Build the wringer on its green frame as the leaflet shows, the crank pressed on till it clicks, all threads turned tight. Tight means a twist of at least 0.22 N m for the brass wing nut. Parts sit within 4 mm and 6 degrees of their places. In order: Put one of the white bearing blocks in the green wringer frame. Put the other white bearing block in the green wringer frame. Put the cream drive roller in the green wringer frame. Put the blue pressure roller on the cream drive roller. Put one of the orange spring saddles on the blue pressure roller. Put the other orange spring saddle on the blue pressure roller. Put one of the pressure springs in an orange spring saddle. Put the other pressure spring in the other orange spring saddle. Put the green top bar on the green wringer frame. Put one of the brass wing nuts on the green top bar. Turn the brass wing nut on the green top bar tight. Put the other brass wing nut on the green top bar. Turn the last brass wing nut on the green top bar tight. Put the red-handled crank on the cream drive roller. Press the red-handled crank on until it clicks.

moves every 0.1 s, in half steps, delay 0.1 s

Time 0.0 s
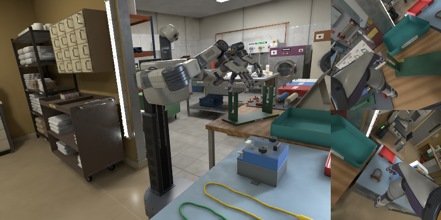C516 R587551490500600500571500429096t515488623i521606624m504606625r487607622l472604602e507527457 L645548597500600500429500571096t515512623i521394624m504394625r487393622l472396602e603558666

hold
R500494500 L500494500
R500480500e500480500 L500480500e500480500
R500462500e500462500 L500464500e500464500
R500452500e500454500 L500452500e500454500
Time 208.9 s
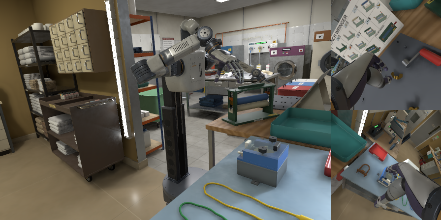C516 R566537470500600500574500432096t515488623i521606624m504606625r487607622l472604602e471521487 L708601650515599501441508580009t515470624i515436625m506457574r490459565l478461559e633516715

L500494494503474490500
L501494496505472491500
L503494497505468491500
L504492495505464489500
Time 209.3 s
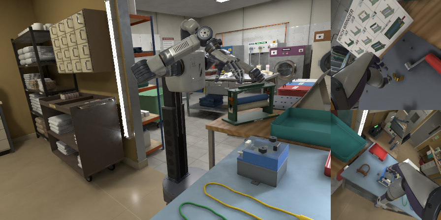C516 R566537469500600500574500432096t515488623i521606624m504606625r487607622l472604602e471521487 L708600649521598507428510568009t515470624i515436625m506457574r490459565l478461559e632514715

L504492493508462488500
L505490491508462488500
L504492493507464489500
L502492492509464490500
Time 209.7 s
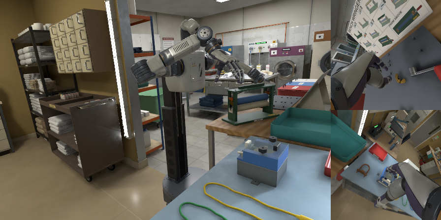C516 R566537469500600500574500432096t515488623i521606624m504606625r487607622l472604602e471521487 L709598648525595517413514548009t515470624i515436625m506457574r490459565l478461559e634518714

L502492492511462491500
L503492490511462491500
L504492493510462492500
L504494493512462493500
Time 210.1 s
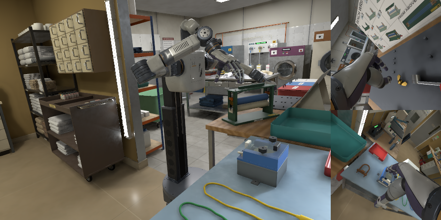C516 R566537469500600500574500432096t515488623i521606624m504606625r487607622l472604602e471521487 L710596647525592530405518525009t515470624i515436625m506457574r490459565l478461559e639524709

L504494493514460494500
L504494493514462495500
L504492493512462495500
L504494493514462495500e531534446
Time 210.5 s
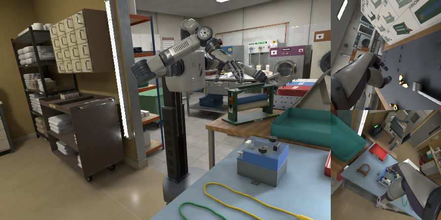C516 R566537469500600500574500432096t515488623i521606624m504606625r487607622l472604602e471521487 L710594646519588544402520500009t515470624i515436625m506457574r490459565l478461559e646532701

L504494493513462497500e533526441
L506492493513462497500e532522438
L506492493513460497500
L506494493515462500500
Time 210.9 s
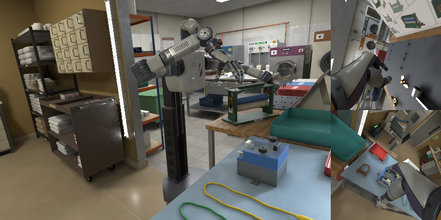C516 R566537469500600500574500432096t515488623i521606624m504606625r487607622l472604602e471521487 L711593645507584554406524476009t515470624i515436625m506457574r490459565l478461559e652538690

L504496495512466501500
L504496495510472501500e523490448
L504496495508474500500e526460449
L504494499506482500500e521458462
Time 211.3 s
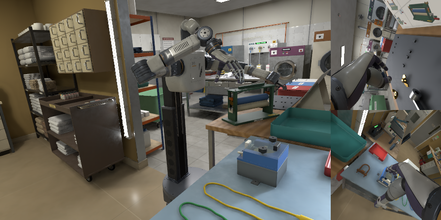C516 R566537470500600500574500432096t515488623i521606624m504606625r487607622l472604602e471521487 L711592644494579561413526457009t515470624i515436625m506457574r490459565l478461559e657541678

L502496501
hold
hold
L500524506
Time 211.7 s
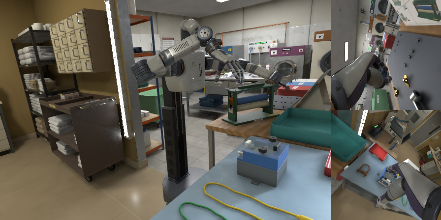C516 R566537469500600500574500432096t515488623i521606624m504606625r487607622l472604602e471521487 L711591644490578562416527453009t515470624i515436625m506457574r490459565l478461559e660536674

L499550510
L498564514
L498560514
L499554512
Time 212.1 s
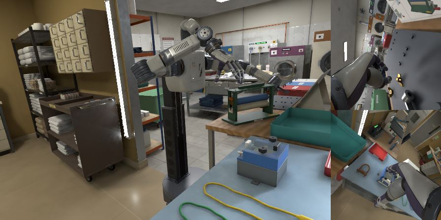C516 R566537469500600500574500432096t515488623i521606624m504606625r487607622l472604602e471521487 L711601646490578562416527453009t515470624i515436625m506457574r490459565l478461559e659539673

L497548510
L498540508500500500500
L498532508
L499520504
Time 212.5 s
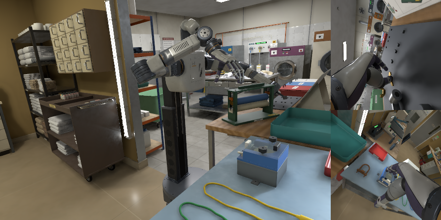C516 R566537469500600500574500432096t515488623i521606624m504606625r487607622l472604602e471521487 L711610648490578562416527453009t515470624i515436625m506457574r490459565l478461559e659543673

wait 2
Lt502501501
hold
Lt502497500i501504500
Lt502496500
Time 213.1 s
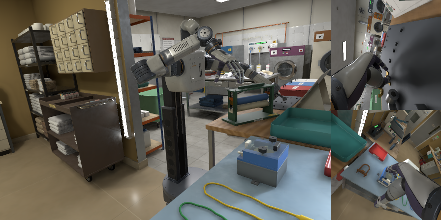C516 R566537469500600500574500432096t515488623i521606624m504606625r487607622l472604602e471521487 L710611648490578562416527453008t513469624i515436625m506457574r490459565l478461559e658544672

Lt501495500i500505500
Lt501496500i500504500
Lt501496500i500505500
Lt501498499i500503499
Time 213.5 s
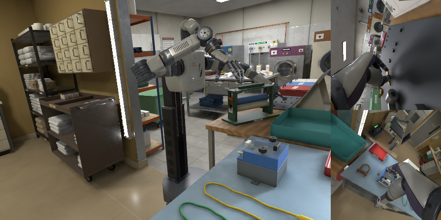C516 R566537469500600500574500432096t515488623i521606624m504606625r487607622l472604602e471521487 L710611648490578562416526453001t514465624i516440626m506456574r490459565l478461559e658544672

Lt501494498i501507498m500500498r500500499l501500499
Lt502490496i502510496m500500497r500500497l501500497
L502494501t501493498i501506498m500500497
L500480500t501496499i500503499m500500497r500500497l501500497
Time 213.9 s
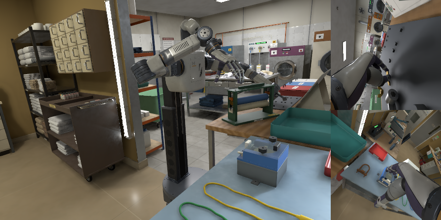C516 R566537469500600500574500432096t515488623i521606624m504606625r487607622l472604602e471521487 L711612649490578562416526453000t514464624i516442625m506456572r490459564l479461558e658544672

L500462500i500503499m500500497r500500497l500500498e501480511
L500446500m500500497l500499498e503472513
L500452500m500500497r500499498
L500472500
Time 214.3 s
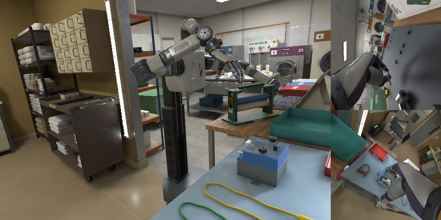C516 R566537469500600500574500432096t515488623i521606624m504606625r487607622l472604602e471521487 L711603649490578562416527453000t515464624i516442625m506456569r490459560l479461555e659540674

hold
hold
hold
L489478487489512501500
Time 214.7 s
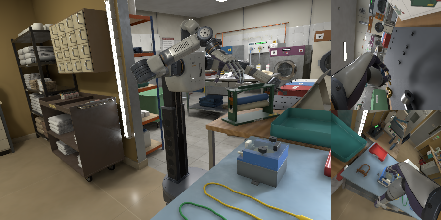C516 R566537469500600500574500432096t515488623i521606624m504606625r487607622l472604602e471521487 L711601649490578562416527453001t515464624i516442625m506456567r490459560l479460554e659539675

L478456473479522502500
L473442470472528503500
L473444470472528503500l500499499
L476444468472528505500t500496499
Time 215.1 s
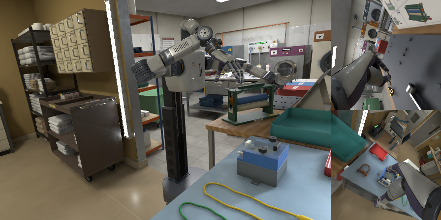C516 R566537469500600500574500432096t515488623i521606624m504606625r487607622l472604602e471521487 L707593643498586551409520463001t515464624i516442625m506456567r490459560l479460554e657535682

L478446467472528505500
L477446469471526507500
L477446471473526509500
L477444469473524509500
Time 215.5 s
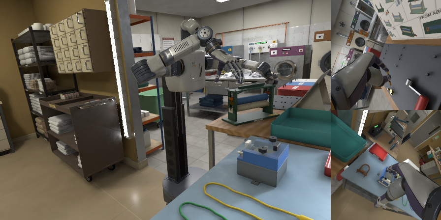C516 R566537469500600500574500432096t515488623i521606624m504606625r487607622l472604602e471521487 L702583636503594534403510478001t514464624i516442625m506456567r490459559l479459554e652529692

L477446469472524511500
L479446469472524511500
L479446469473524513500
L480446468473522513500
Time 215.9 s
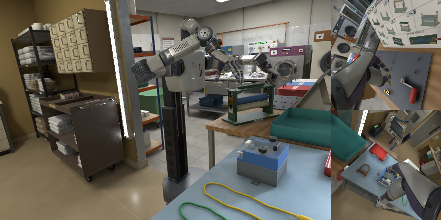C516 R566537469500600500574500432096t515488623i521606624m504606625r487607622l472604602e471521487 L698572629500599515400501494001t514464624i516442625m506456567r490459559l479459554e648525700

L480446468475522514500
L480448468475522516500
L480450468477522516500
L479456465476520518500
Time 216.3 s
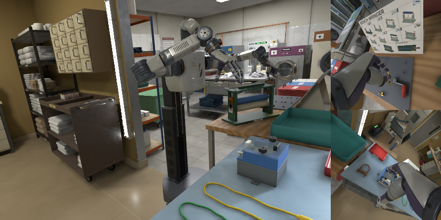C516 R566537469500600500574500432096t515488623i521606624m504606625r487607622l472604602e471521487 L693561622491600498401491511001t514464624i516442625m506456567r490459559l479459554e645523703

L477460463476518518500
L474470458478518519500
L473480455480518519500
L470490450480518521500
